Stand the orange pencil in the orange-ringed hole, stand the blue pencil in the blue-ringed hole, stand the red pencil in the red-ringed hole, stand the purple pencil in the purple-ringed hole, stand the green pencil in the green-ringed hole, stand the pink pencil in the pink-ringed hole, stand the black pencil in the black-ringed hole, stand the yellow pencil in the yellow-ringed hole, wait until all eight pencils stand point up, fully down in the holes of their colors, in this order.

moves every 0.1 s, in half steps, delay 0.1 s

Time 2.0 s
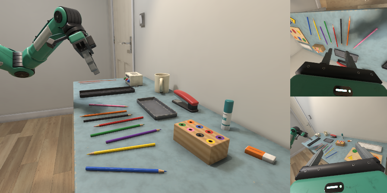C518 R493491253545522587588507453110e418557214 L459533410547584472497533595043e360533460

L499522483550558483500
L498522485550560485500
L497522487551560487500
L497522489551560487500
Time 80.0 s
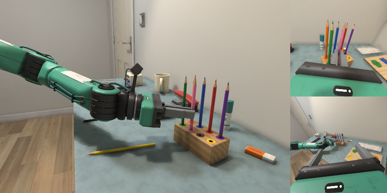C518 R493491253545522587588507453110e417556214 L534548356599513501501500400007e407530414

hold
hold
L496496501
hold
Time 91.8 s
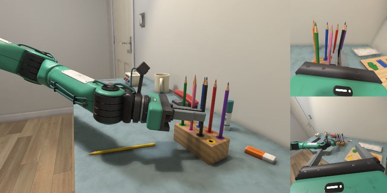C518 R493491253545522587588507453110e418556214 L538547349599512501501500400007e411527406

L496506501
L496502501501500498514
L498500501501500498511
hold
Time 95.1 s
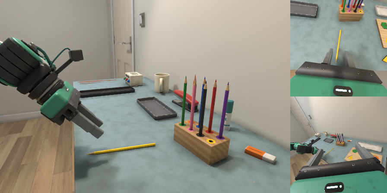C518 R493491253545522587588507453110e417556214 L477556348564574518526500404038e402532420

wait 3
L513510506500500500494
L531522509500500500489
L546536513
L552542514
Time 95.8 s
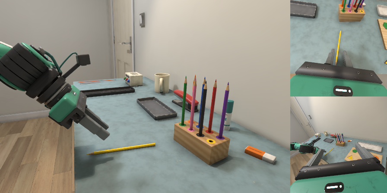C518 R493491253545522587588507453110e417556214 L481559349564574518526501404027e402533420

L550542514
L540536511
L529530508498502499500
L517522505
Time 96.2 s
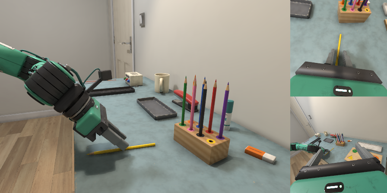C518 R493491253545522587588507453110e417556214 L491568352564575518526500404027e403533418

L507514504
L499506502
hold
hold
L498504501500500500473
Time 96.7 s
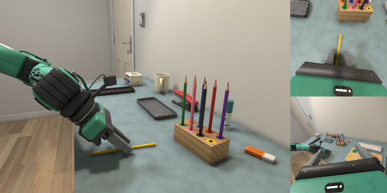C518 R493491253545522587588507453110e417556214 L493570352564575517526500403027e402534417

hold
hold
hold
hold
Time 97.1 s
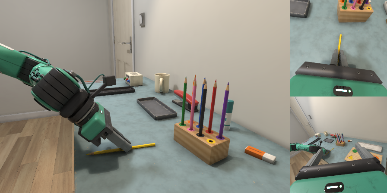C518 R493491253545522587588507453110e417556214 L493570352565574517526500403007e402534417

hold
L499482502
L502460501496496499500
L505434497485482496500
L506426493473468492500
L515428490460454487500
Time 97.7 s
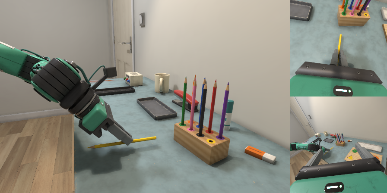C518 R493491253545522587588507453110e418556214 L494563352564575517531495405007e403533417

L523438486452444485500
L525448484449440484500
L525454484447440481500
L525460484447440481500
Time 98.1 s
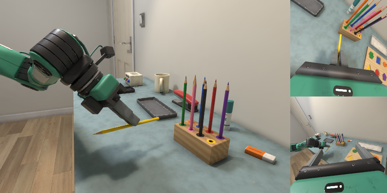C518 R493491253545522587588507453110e418556214 L498550349565574517560463429007e405535409

L527464485447440481500
L528466483445440483500
L527470485445440483500
L527472487445440481500
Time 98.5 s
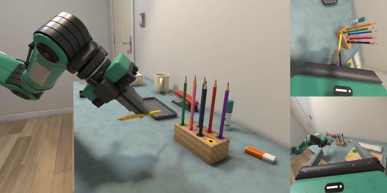C518 R493491253545522587588507453110e417556214 L504543346567572518574436480007e406539396

L527472485445440481500
L529472485445442481500
L531474486445442483500e513482460
L532478488445442483500e524462490
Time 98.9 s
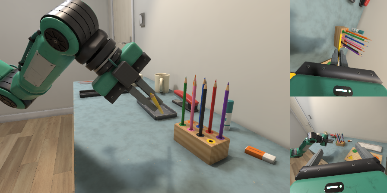C518 R493491253545522587588507453110e417556214 L511538343568571519561431538007e407541383

L536478489443444480500e530454498
L540484490443444480500e527452499
L544488491443444482500e527452493
L549494495443446482500e524452488
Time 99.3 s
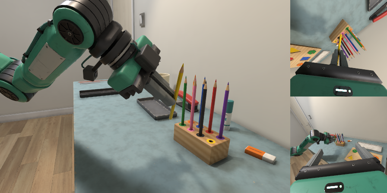C518 R493491253545522587588507453110e417556214 L519535340570569520527449581007e412532381

L550504499445448483500e522456487
L550512506450454484500e516464480
L549518510458462486500e513468477
L543518508470474489500e514466479
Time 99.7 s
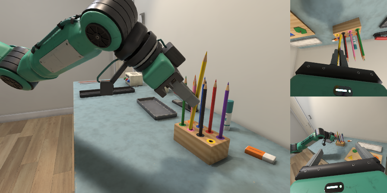C518 R493491253545522587588507453110e418557214 L530536340571568520488483598007e416524378

L537516510481482493500e509470482
L526512509491492495500
L517508507496496499500
hold
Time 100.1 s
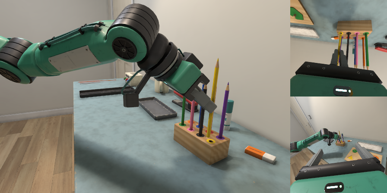C518 R493491253545522587588507453110e417556214 L539539342571567520474499596007e418518375

hold
hold
hold
L498498501
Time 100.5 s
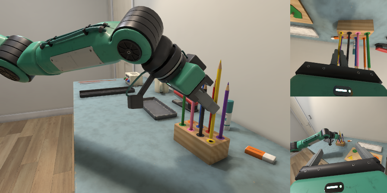C518 R493491253545522587588507453110e418556214 L540540342571567520473500596007e419517374

hold
hold
hold
hold
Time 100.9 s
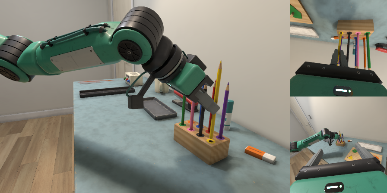C518 R493491253545522587588507453110e418556214 L540540342571567520473500596007e419517374

hold
L496496501
hold
hold
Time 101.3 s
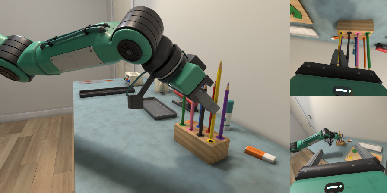C518 R493491253545522587588507453110e417556214 L540540342571567520473500596007e419517374

hold
hold
hold
hold
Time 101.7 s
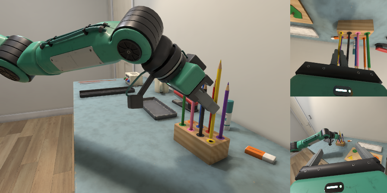C518 R493491253545522587588507453110e417556214 L540540342571567520473500596007e419517374

L498498501
L499502502
L499504502
L499506504
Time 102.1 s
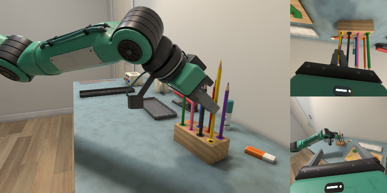C518 R493491253545522587588507453110e417556214 L540540342571567520473500596007e419517374

L497506503
hold
L496500501
L496500501
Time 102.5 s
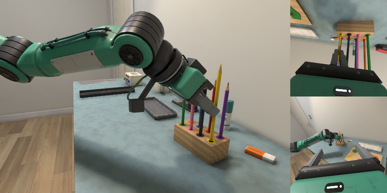C518 R493491253545522587588507453110e417556214 L540542342571567520473500596007e419517373

L498502501
hold
L498502501
L496504501
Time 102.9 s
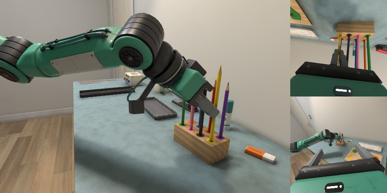C518 R493491253545522587588507453110e418556214 L540543342571567520473500596007e418518373

L496504501
hold
L498498501
hold
hold
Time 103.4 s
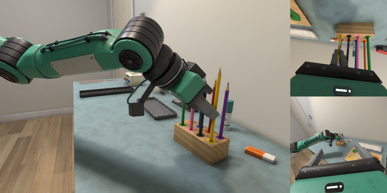C518 R493491253545522587588507453110e417556214 L540544342571567520473500596007e418518373

L496504501
L496510501
L498518501
L498522501
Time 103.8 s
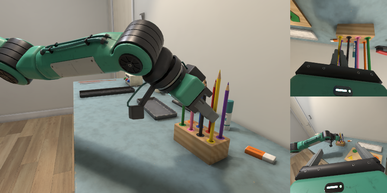C518 R493491253545522587588507453110e417556214 L540545342571567520473500596007e418519373

L496524501
L496522501
L498516501
L498510501
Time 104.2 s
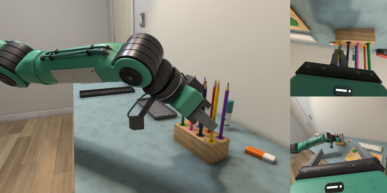C518 R493491253545522587588507453110e418556214 L540551342571567520473500596007e417520372

L498504501
L496502501499500498515
L496500501499500498511
L497498503500500500500
